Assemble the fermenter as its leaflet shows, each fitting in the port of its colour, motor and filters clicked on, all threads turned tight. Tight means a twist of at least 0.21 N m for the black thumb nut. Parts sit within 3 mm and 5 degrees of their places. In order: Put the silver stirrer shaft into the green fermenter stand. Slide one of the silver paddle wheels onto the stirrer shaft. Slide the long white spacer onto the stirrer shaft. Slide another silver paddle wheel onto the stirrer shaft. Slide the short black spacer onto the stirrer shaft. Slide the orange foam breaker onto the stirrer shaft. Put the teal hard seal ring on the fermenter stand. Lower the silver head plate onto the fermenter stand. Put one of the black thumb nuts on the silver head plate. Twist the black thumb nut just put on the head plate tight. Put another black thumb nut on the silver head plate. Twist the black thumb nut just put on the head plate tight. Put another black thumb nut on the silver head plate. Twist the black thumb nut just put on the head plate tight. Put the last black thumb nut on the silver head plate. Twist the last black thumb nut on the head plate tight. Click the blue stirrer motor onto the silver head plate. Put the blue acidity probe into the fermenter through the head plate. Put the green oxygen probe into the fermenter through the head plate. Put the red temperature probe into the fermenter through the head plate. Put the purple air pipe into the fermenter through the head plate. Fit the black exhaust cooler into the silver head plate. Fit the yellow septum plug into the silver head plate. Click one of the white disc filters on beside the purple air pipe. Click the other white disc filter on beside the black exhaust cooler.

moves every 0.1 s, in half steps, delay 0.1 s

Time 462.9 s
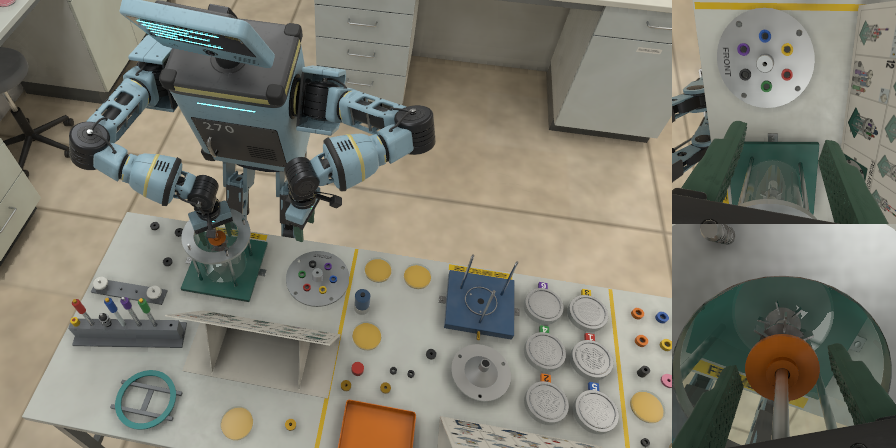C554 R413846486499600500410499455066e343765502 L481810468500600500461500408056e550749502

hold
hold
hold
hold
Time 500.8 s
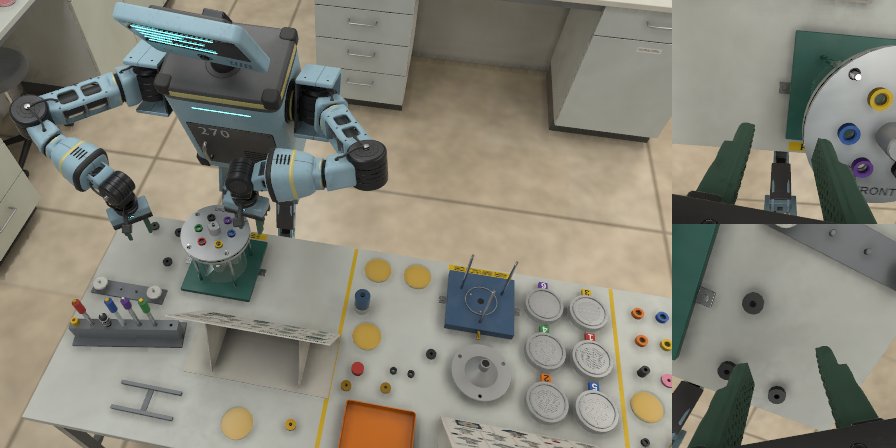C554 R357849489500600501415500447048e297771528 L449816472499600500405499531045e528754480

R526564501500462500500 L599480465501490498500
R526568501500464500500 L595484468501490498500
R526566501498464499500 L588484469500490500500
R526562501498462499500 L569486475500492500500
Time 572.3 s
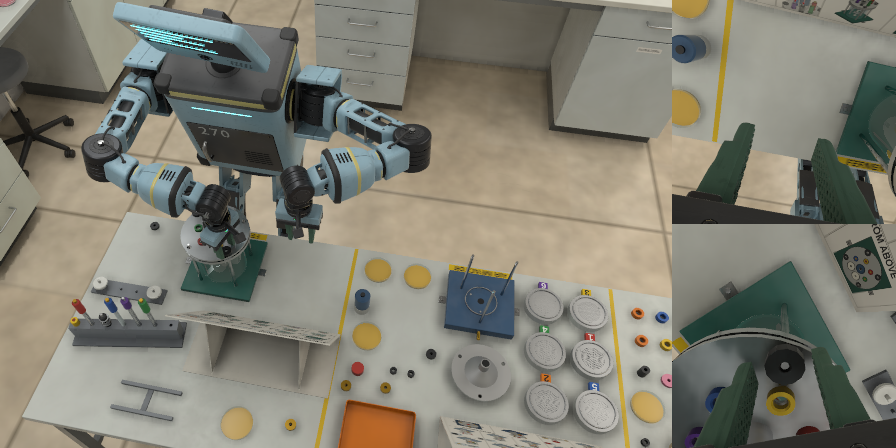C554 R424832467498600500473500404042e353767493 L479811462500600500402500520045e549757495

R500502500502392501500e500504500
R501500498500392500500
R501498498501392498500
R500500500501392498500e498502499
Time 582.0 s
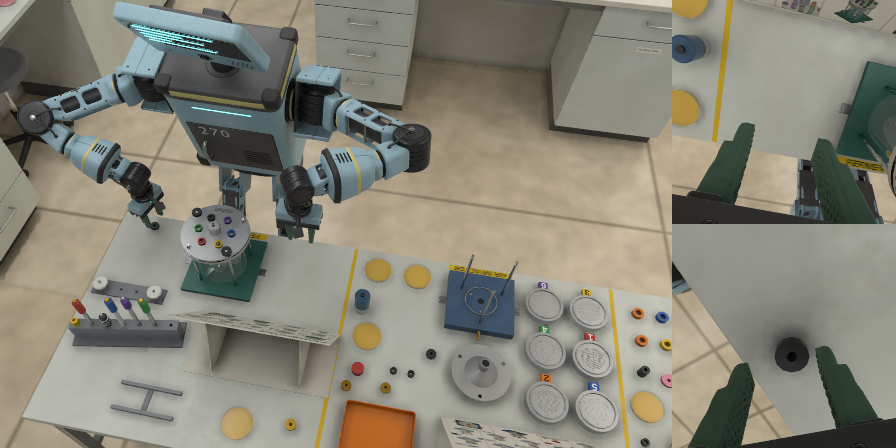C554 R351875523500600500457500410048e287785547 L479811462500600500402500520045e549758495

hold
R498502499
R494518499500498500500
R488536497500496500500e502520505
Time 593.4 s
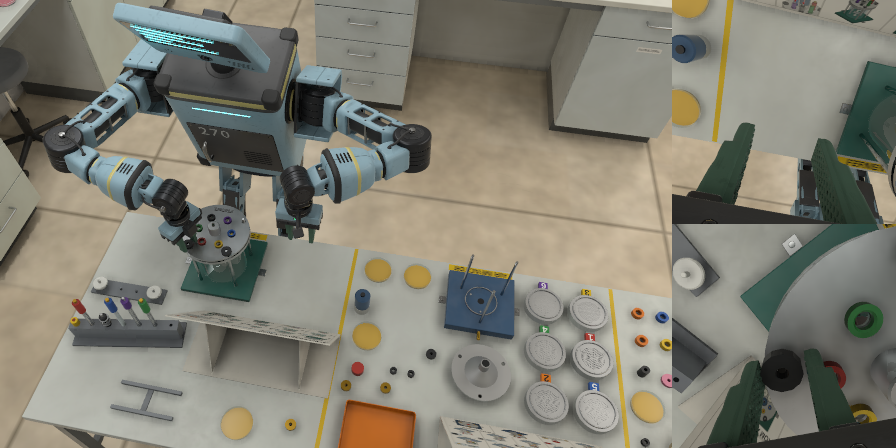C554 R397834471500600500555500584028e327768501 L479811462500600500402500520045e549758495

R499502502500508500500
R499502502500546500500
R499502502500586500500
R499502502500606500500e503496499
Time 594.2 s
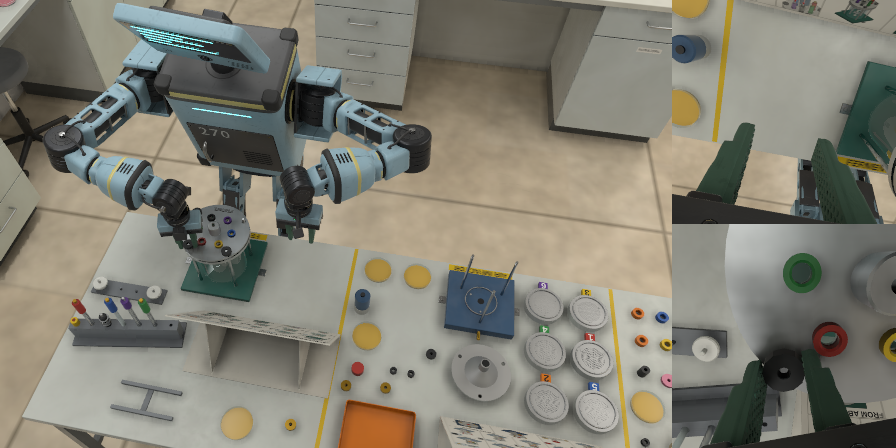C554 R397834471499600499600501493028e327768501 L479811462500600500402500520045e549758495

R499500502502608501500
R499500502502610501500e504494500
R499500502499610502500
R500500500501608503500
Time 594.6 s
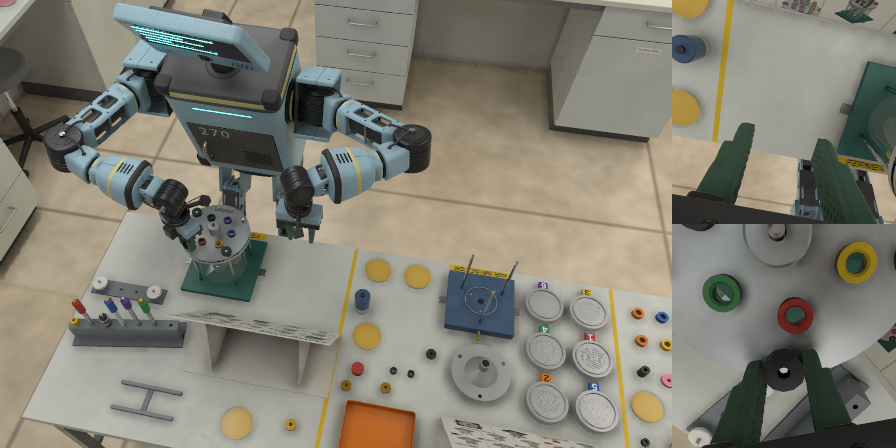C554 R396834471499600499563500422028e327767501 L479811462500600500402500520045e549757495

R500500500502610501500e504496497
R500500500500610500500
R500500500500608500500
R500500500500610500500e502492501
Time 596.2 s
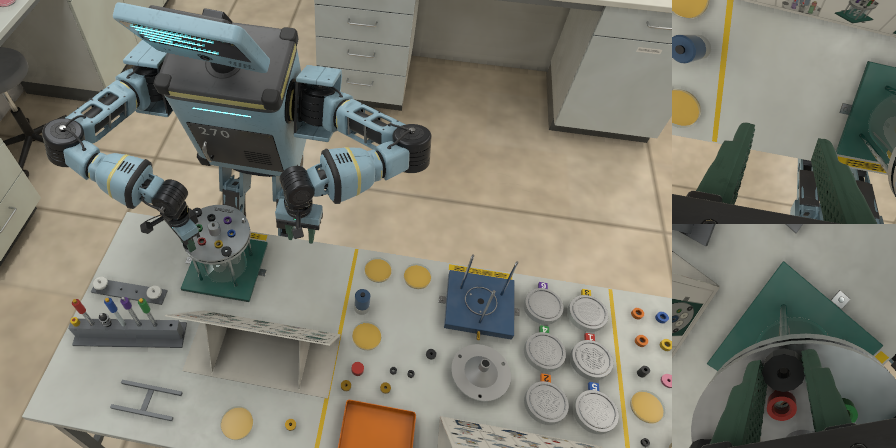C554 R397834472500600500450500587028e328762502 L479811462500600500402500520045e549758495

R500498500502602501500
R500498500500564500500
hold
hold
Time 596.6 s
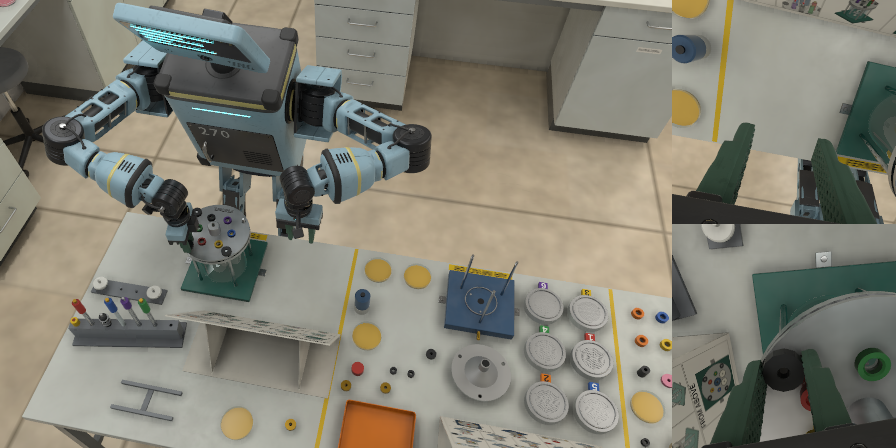C554 R397834472500600500507500600028e328761502 L479811462500600500402500520045e549758495

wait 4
R500496500
hold
hold
R500492500500500500514
R500490500500492500500
R499492502502454501500
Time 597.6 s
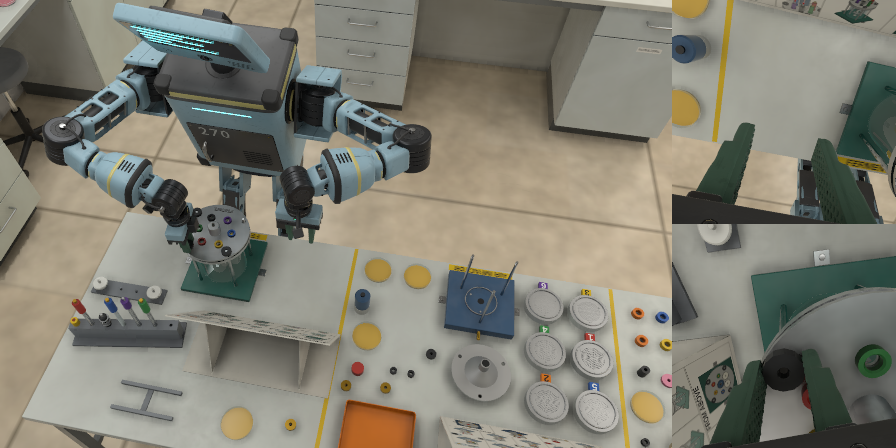C554 R397833471500600499506501600042e328760502 L479811462500600500402500520045e549758495

R499500502502414501500e500504500
R500502500500396500500
R500500500500392500500
R499500502500392500500e498506499
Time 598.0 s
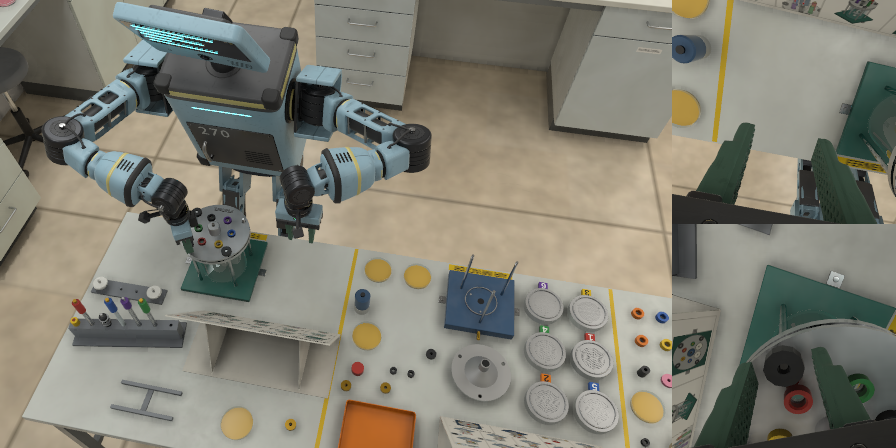C554 R397832472500600500446499584042e328762502 L479811462500600500402500520045e549757495

R500500500500392500500
R500500500500390500500
R500500500501392498500e500506500
R500500500501392498500
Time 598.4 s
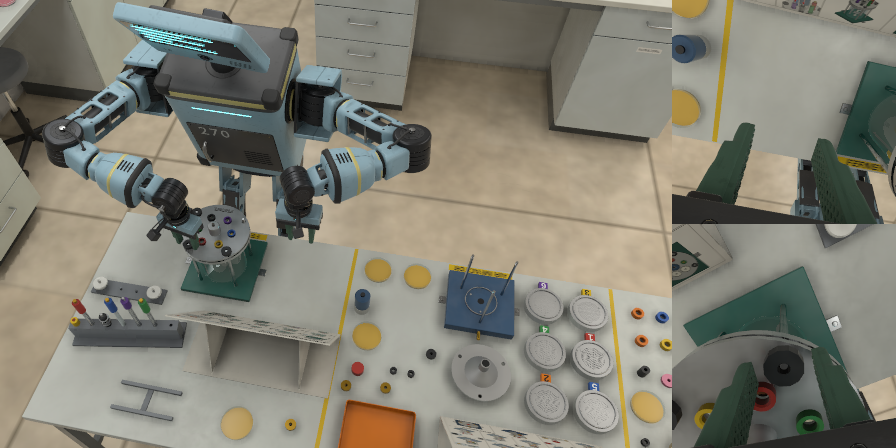C554 R397832472499600500404499528042e328763501 L479811462500600500402500520045e549758495

R500500500500392500500
R500502500500390500500e501504498
R500500500500390500500
R500500500500390500500
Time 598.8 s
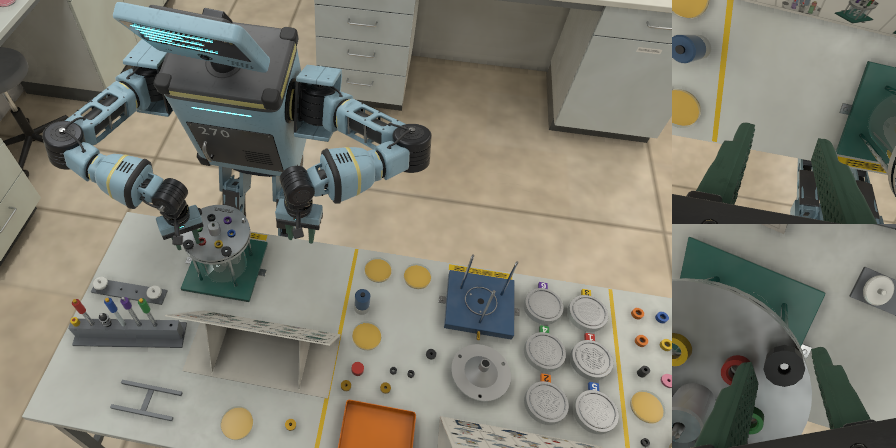C554 R397833472499600501420500440042e327765501 L479811462500600500402500520045e549758495

R500500500500392500500e500504500
R498500499500392500500
R500498500500390500500
R500500500500390500500e500502500
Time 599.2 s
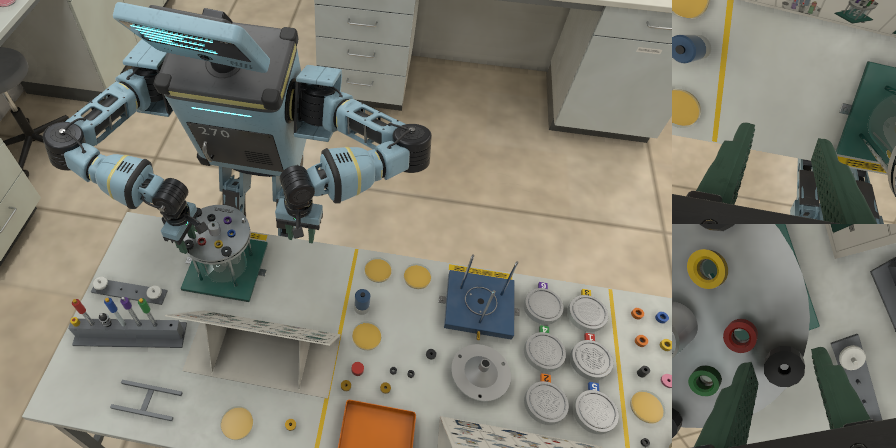C554 R397832472499600500479500402042e327766501 L479811462500600500402500520045e549757495

R500500500500392500500
R500500500500392500500
R500500500501392498500e497504501
R500500500501390498500
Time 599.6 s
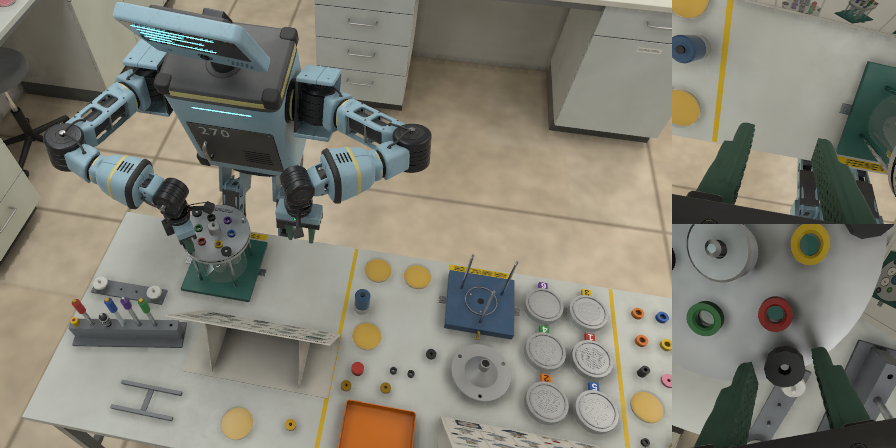C554 R397832472498600500566501424042e327767501 L479811462500600500402500520045e549758495

R500500500500390500500
R500502500500392500500e500502500
R500500500500390500500
R500498500500390500500
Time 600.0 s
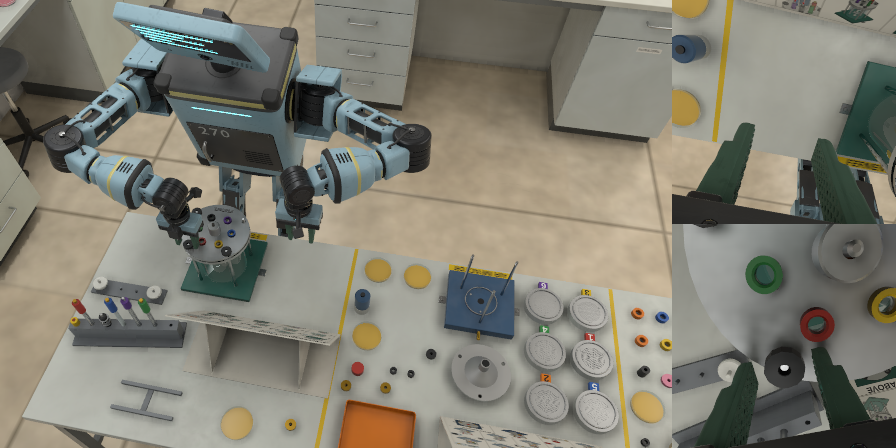C554 R396833472499600500599501486042e327768501 L479811462500600500402500520045e549757495

R500500500501392498500e497502501
R501502498501390498500
R500502500498398499500
R500504500500436500500
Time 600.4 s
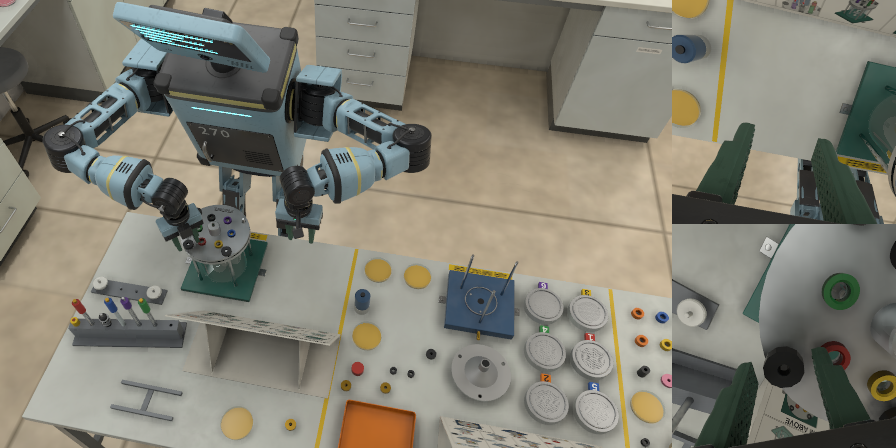C554 R397833472499600500570501571042e326769502 L479811462500600500402500520045e549758495

R500506500
hold
hold
hold
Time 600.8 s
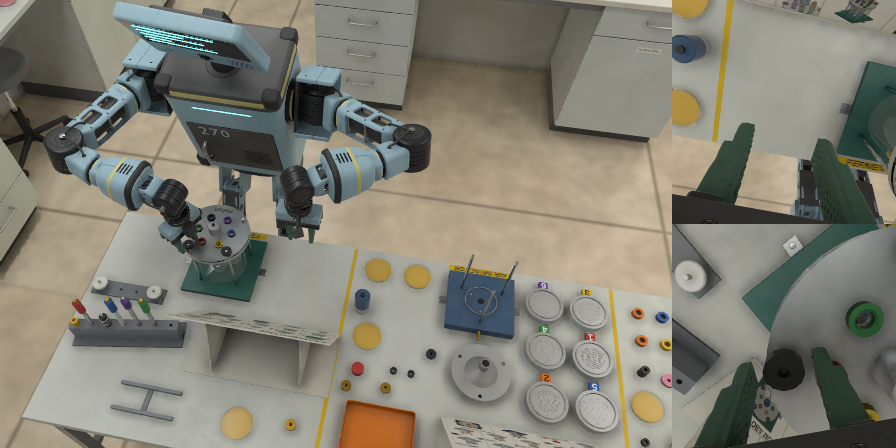C554 R397833472499600500556501583042e327770502 L479811462500600500402500520045e549757495

R500500500500500500477
hold
hold
hold
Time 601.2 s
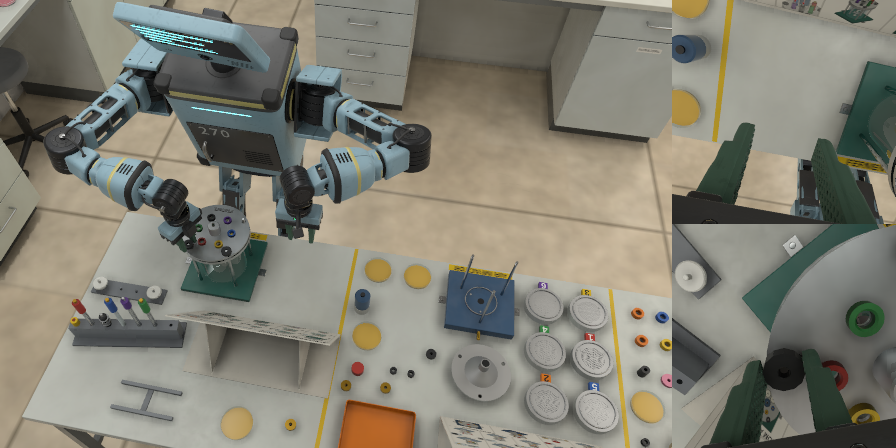C554 R397833472499600500556500583028e327770502 L479811462500600500402500520045e549757495

R500500500500524500500e500494500
R500500500500568500500
R500500500500598500500
R500500500500608500500e500494500
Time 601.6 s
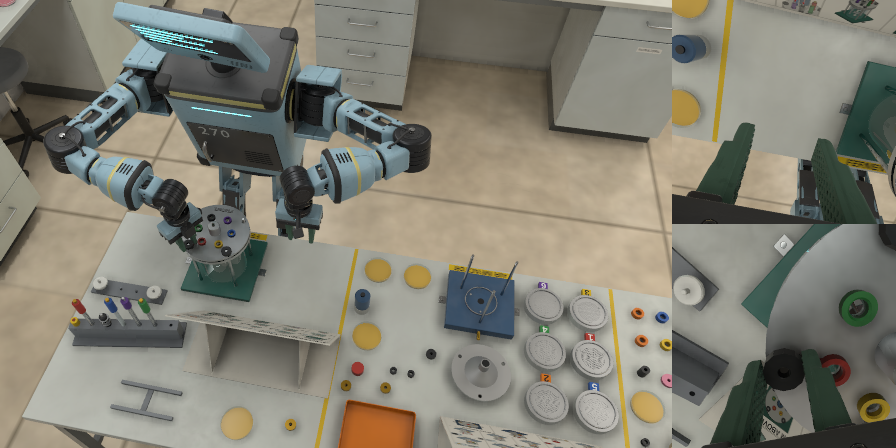C554 R397833472499600500580501559028e327769502 L479811462500600500402500520045e549758495

R500500500499608502500
R500500500499610502500
R500500500499610502500e500496500
R500500500499608502500
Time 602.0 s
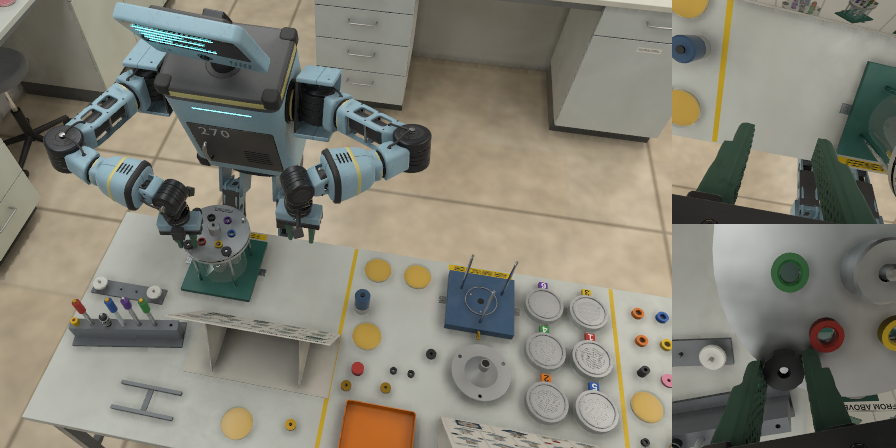C554 R397834472499600500598501481028e327768501 L479811462500600500402500520045e549758495

R500500500499608502500e503494499
R500500500499610502500
R500500500500610500500e503494499
R500500500500608500500
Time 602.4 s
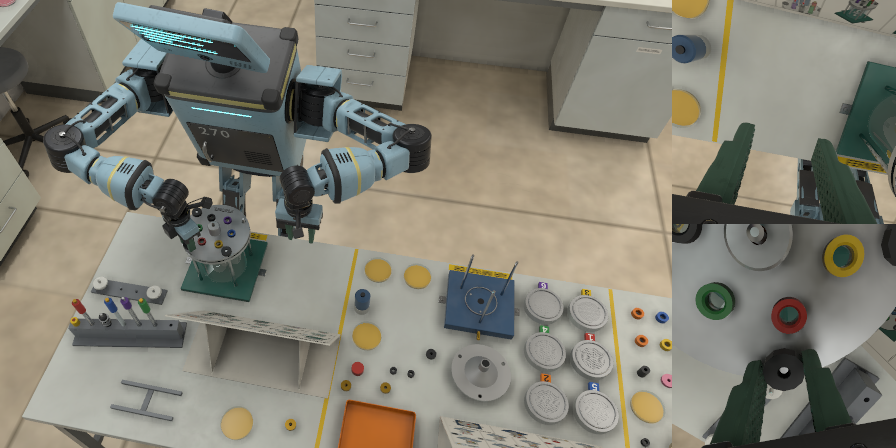C554 R397834472499600500562500422028e327768501 L479811462500600500402500520045e549758495

R500500500502608501500
R500500500502610501500e503494499
R500500500500610500500
R499500502500608500500
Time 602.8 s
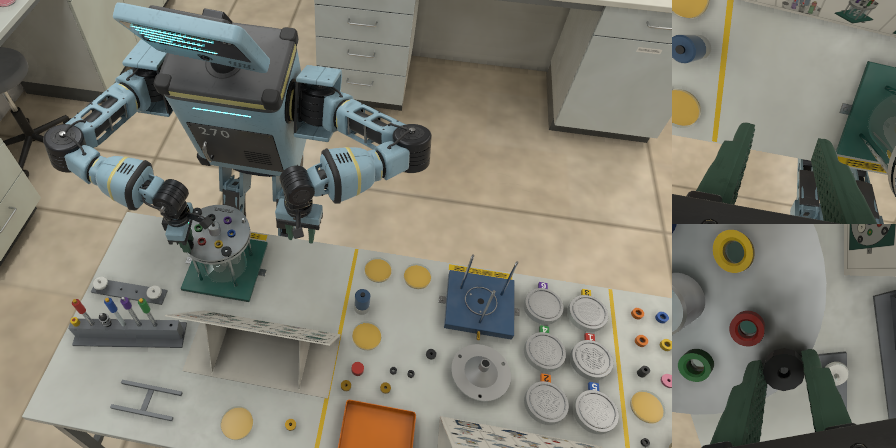C554 R397834472499600500475500403028e327767501 L479811462500600500402500520045e549758495

R499498502502610501500e502494501
R499498502502608501500
R500498500500610500500
R500498500500610500500e503494499
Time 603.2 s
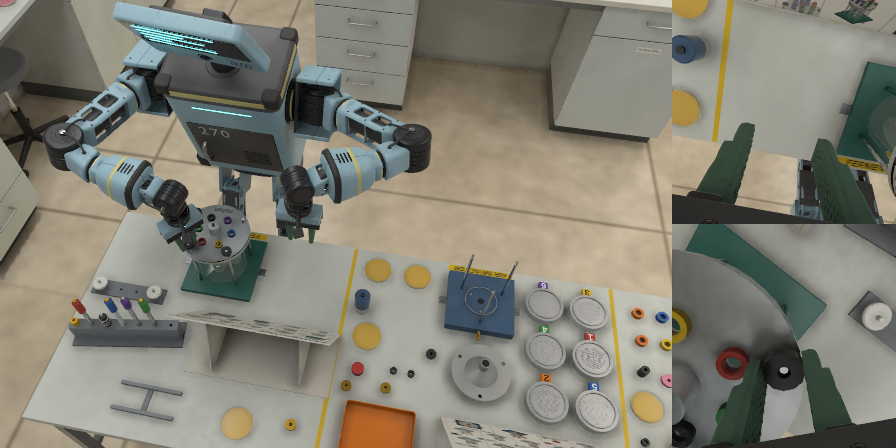C554 R397834472499600501417500444028e327766501 L479811461500600500402500520045e549757495

R500498500502608501500
R500498500502608501500
R500498500499610502500e503490499
R500498500499608502500
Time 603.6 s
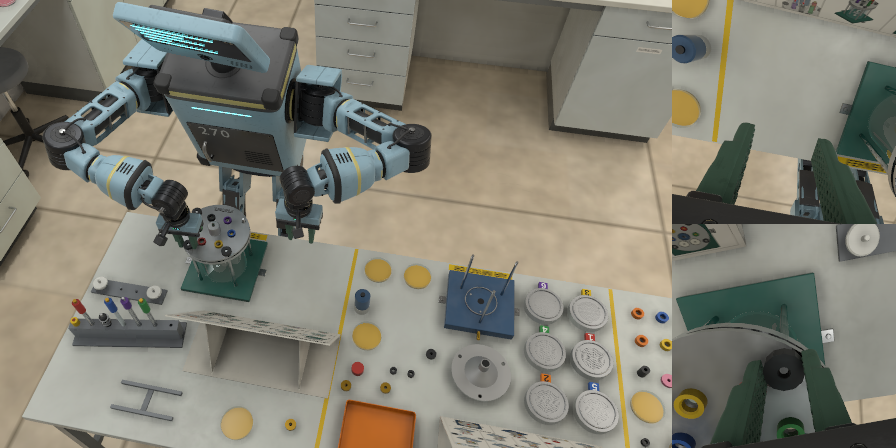C554 R397834472500600501403500523028e327766501 L479811462500600500402500520045e549758495

R500498500499608502500
R500498500502608501500e502490501
R500498500502610501500
R500498500500610500500
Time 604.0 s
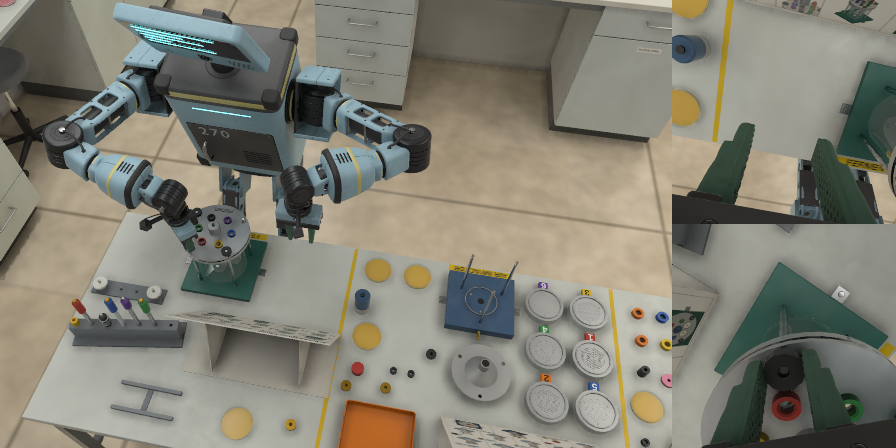C554 R397834472500600500450500586028e327764502 L479811462500600500402500520045e549758495

R500498500500584500500e503490499
R500498500500540500500
hold
hold
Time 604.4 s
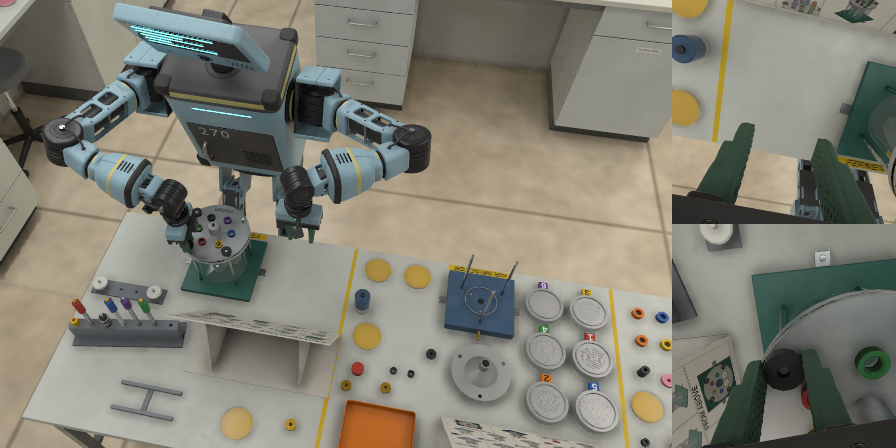C554 R397834472500600500507500600028e328762502 L479811462500600500402500520045e549758495

hold
R500494500500500500514
R500490500500492500500
R500490500500454500500
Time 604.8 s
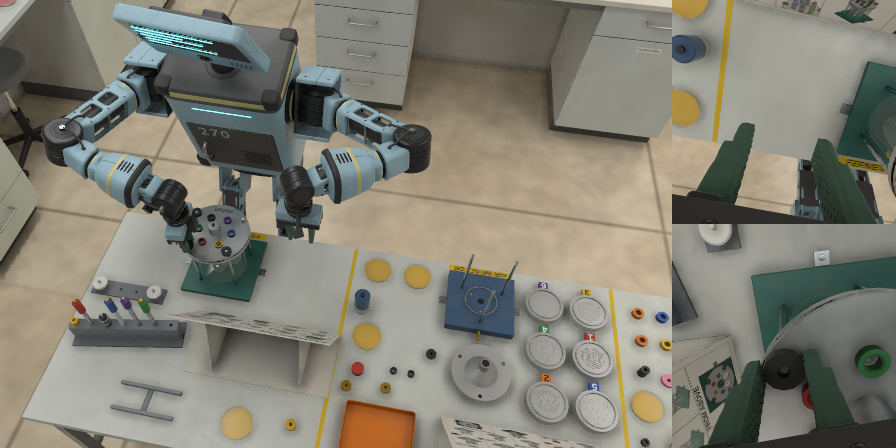C554 R397833471500600500505500600042e327762502 L479811462500600500402500520045e549758495

R499500502502414501500
R499502502502396501500e501508498
R500500500500392500500
R500500500500390500500
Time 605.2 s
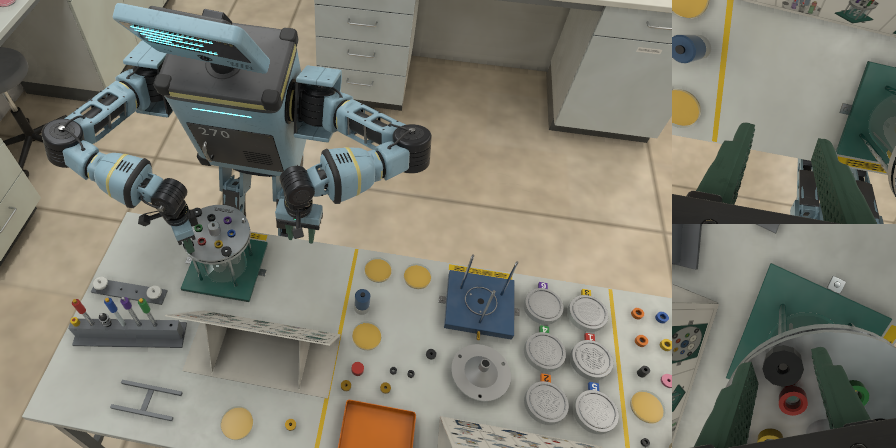C554 R396832472500600501446499584042e327763502 L479811462500600500402500520045e549758495

R500502500500390500500e500506500
R500500500500392500500
R500498500500390500500
R500500500501390498500e500504500
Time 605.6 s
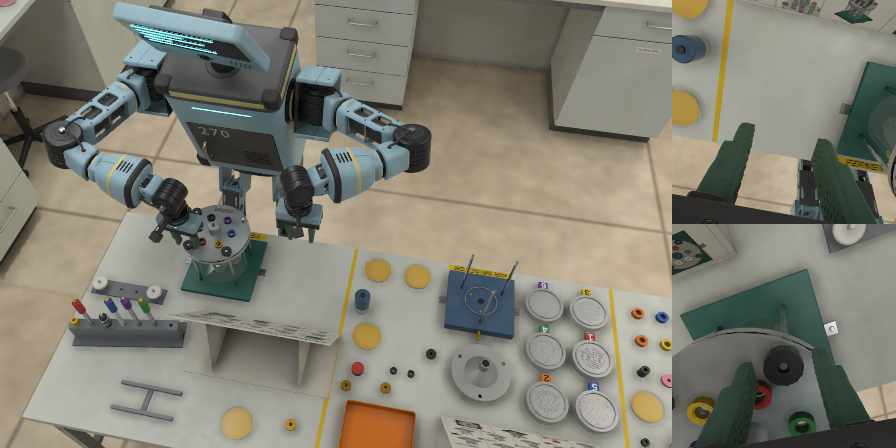C554 R397832472499600501401499517042e327764501 L479811462500600500402500520045e549758495

R500500500501392498500
R500500500500392500500
R499502502500390500500e501504498
R500500500500390500500
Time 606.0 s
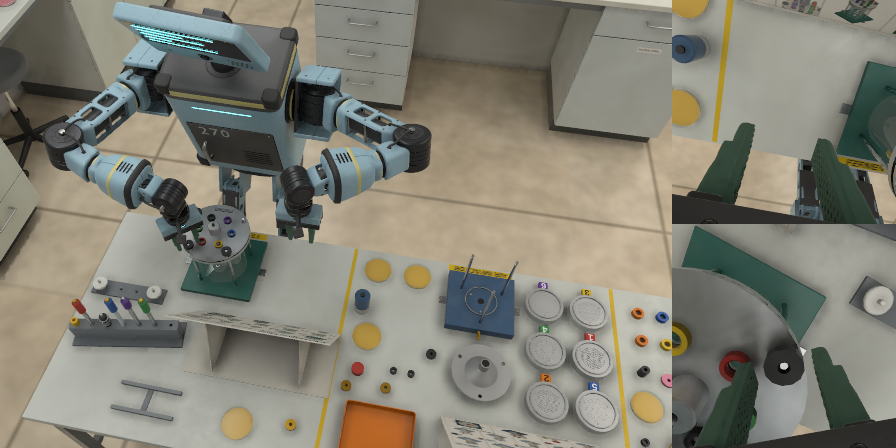C554 R396833472499600501420500440042e327766501 L479811462500600500402500520045e549758495

R500500500500392500500
R500500500500392500500e500502500
R500500500500390500500
R500500500500390500500
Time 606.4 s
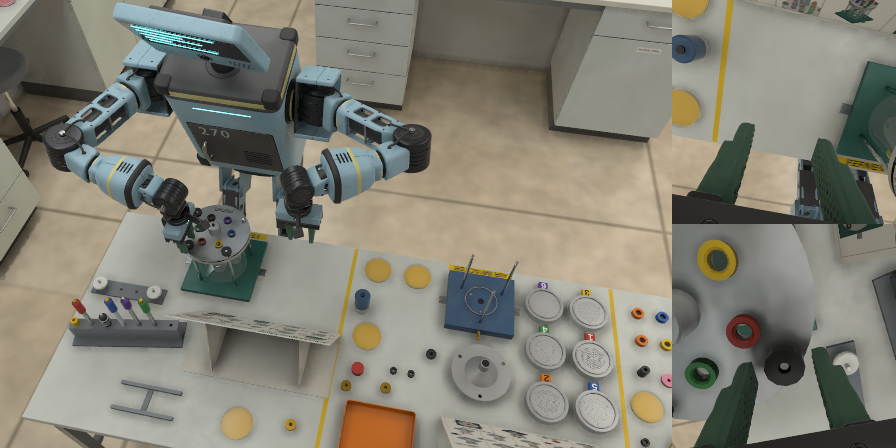C554 R396832472498600500500500400042e327767501 L479811462500600500402500520045e549758495

R500500500501392498500e499502502
R500500500500392500500
R500500500500390500500
R500502500500390500500e498504499
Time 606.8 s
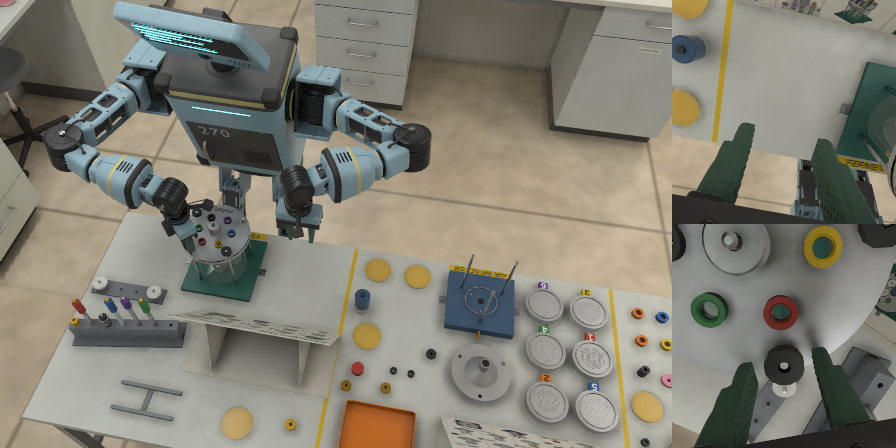C554 R397832472498600500566501425042e327767502 L479811462500600500402500520045e549757495

R499498497501390498500
R500498500501392498500
R500500500500392500500e500500500
R502500501498390499500
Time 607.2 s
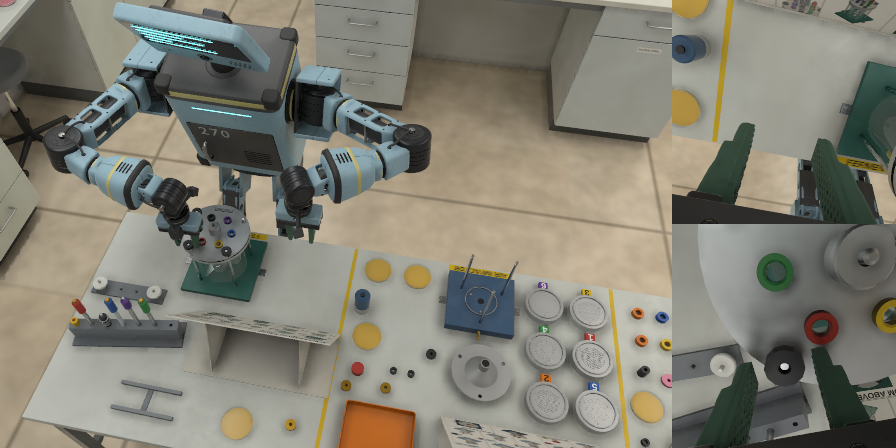C554 R396832472499600500600501507042e327768501 L479811462500600500402500520045e549758495

R502500501500390500500
R500502500500392500500e500502500
R500502500501400498500
R500504500501438498500
